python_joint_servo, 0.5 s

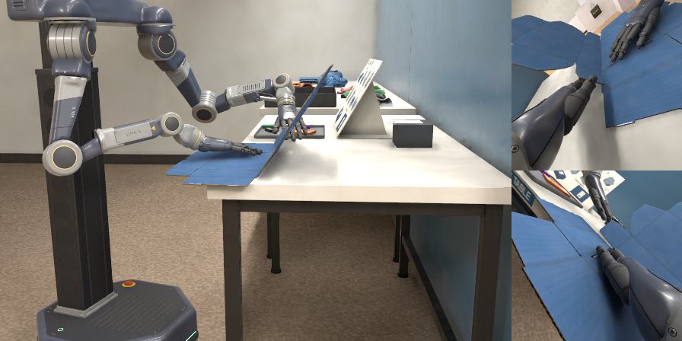R joints 72 14 -121 106 0 -42 14, 397 67 733, 27 24 -93, 70 61 36, 30, tips 55 104 74, 27 143 96, 4 154 101, -18 145 97, -40 123 85. L joints 64 44 -56 76 81 -84 -69, 498 292 780, 9 -15 -98, -45 88 -18, 30, tips 55 -104 74, 27 -144 96, 4 -153 102, -18 -145 97, -40 -123 85. Torso joints 490. Base. Camera 1086 -1424 1090, -37 91 -21, 93 37 -1
right.servo_j([1.265, 0.244, -2.106, 1.849, -0.003, -0.725, 0.251])
right.gripper.move(0.030)
right.move_thumb(0.055, 0.104, 0.074)
right.move_index(0.027, 0.143, 0.096)
right.move_middle(0.004, 0.154, 0.101)
right.move_ring(-0.018, 0.145, 0.097)
right.move_little(-0.040, 0.123, 0.085)
left.servo_j([1.119, 0.773, -0.985, 1.325, 1.408, -1.474, -1.209])
left.gripper.move(0.030)
left.move_thumb(0.055, -0.104, 0.074)
left.move_index(0.027, -0.144, 0.096)
left.move_middle(0.004, -0.153, 0.102)
left.move_ring(-0.018, -0.145, 0.097)
left.move_little(-0.040, -0.123, 0.085)
torso.move(0.490)
base.move(0.000, 0.000, 0.000)

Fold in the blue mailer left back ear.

right.servo_j([1.239, 0.218, -2.062, 1.837, 0.028, -0.782, 0.198])
right.gripper.move(0.014)
right.move_index(0.027, 0.140, 0.100)
right.move_middle(0.006, 0.143, 0.113)
right.move_ring(-0.017, 0.142, 0.100)
left.servo_j([1.185, 0.751, -1.066, 1.628, 1.331, -1.556, -0.959])
left.gripper.move(0.029)
left.move_index(0.027, -0.143, 0.097)
torso.move(0.489)
